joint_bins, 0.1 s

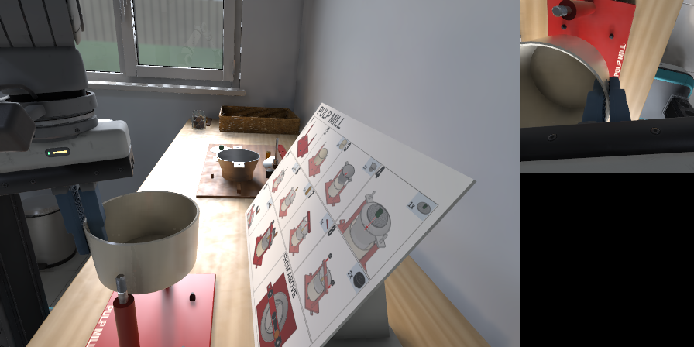R joints 57 36 98 7 45 12, 383 -459 1011, 8 3 -100, -95 -29 -8, 4. Torso joints 591. Base. Camera 541 -743 1202, 7 93 -36, 100 -5 6

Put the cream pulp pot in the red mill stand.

128 134 129 130 120 125 0 128 128 128 128
